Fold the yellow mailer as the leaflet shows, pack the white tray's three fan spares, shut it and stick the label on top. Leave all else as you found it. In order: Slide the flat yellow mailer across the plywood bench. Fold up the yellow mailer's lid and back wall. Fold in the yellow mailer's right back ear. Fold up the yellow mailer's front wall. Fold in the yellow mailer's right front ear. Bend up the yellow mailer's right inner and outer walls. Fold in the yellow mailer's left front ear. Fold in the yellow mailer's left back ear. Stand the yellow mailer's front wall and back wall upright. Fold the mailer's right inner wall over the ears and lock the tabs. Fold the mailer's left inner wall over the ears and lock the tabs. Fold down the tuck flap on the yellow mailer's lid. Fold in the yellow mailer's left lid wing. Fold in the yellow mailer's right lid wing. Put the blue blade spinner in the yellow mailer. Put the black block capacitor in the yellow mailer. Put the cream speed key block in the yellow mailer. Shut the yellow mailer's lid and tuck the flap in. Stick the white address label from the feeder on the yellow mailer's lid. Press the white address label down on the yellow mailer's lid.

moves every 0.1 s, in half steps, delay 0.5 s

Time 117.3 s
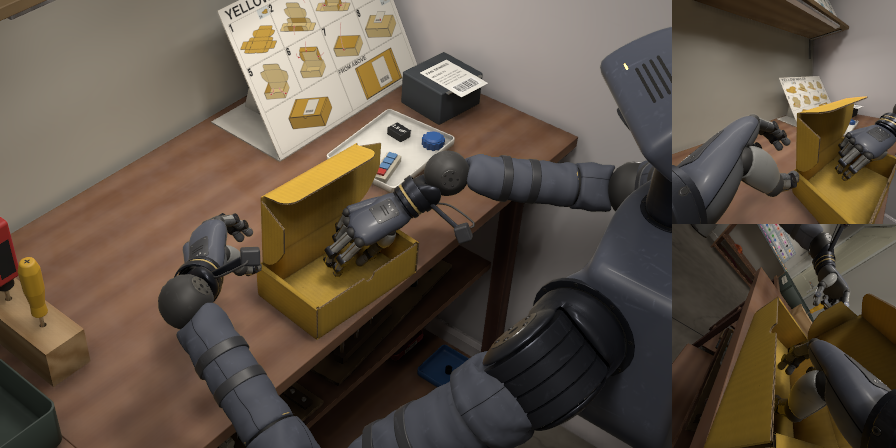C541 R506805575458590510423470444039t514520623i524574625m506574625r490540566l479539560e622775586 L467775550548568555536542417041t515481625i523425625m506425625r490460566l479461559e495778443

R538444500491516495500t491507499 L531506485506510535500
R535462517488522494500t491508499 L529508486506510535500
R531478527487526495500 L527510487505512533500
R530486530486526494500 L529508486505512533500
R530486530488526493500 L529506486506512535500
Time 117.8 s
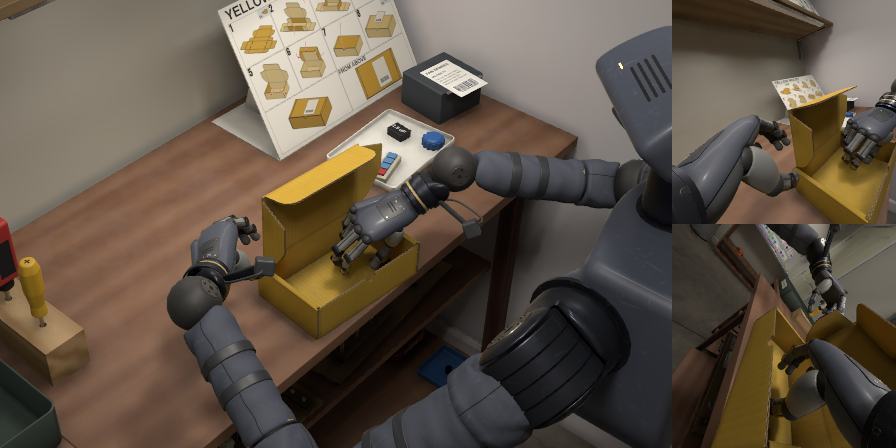C541 R510799572459591508422470445048t525510625i524574625m506574625r490540566l479539560e625774588 L470776548539574555524549416041t515481625i523425625m506425625r490460566l479461559e497780440

R528486531488526494500 L529508486506512535500
R528488531488526494500 L528508484507512532500
R528488531488524493500 L528510484507510532500
R530488530488524493500 L529510486506510535500
R530488530488526493500 L529508486506512535500
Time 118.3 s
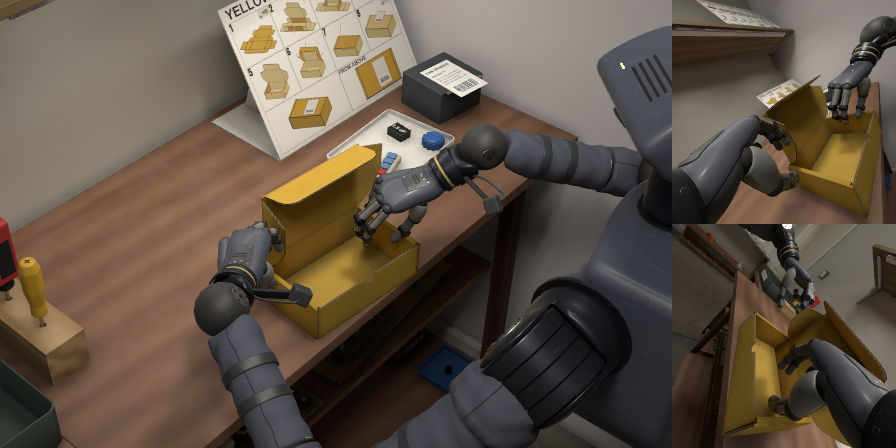C541 R519790576465593506412469465041t516518624i524574625m506574625r490540566l479539560e634771590 L477778544519581556499557418041t515481625i523425625m506425625r490460566l479461559e500782433

R531488532488526493500 L528508484505512533500
R526486532487526495500 L529510491504512531500
R513488531488528503500 L536512516498512528500
R499490534489530514500 L544516541490512520500
R493492537489530519500 L547516555486514518500
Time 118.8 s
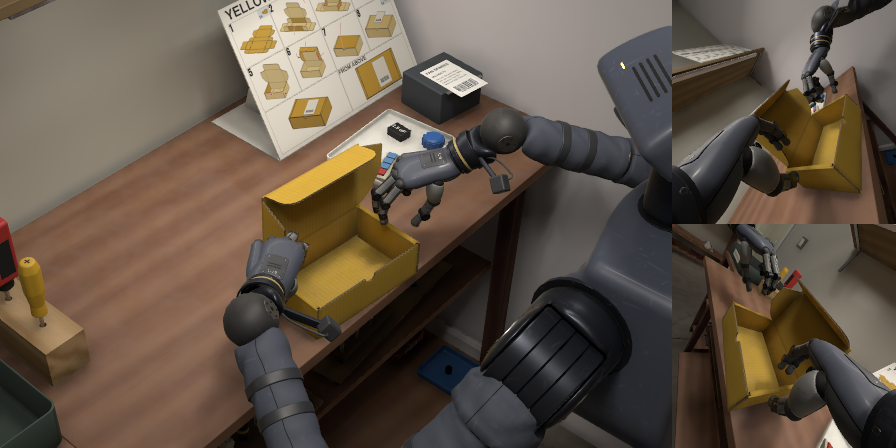C541 R527786584471596503405472490040t515519624i524574625m506574625r490540566l479539560e640769590 L483780541499580560472557423041t515481625i523425625m506425625r490460566l479461559e503784426

R493492537489530519500 L548518557485514516500
R494492534489530519500 L548516554485514516500
R493492532489530519500 L544518554487514515500
R493492532489530519500 L529530555490512511500
R494492534489532519500 L512544552493508508500
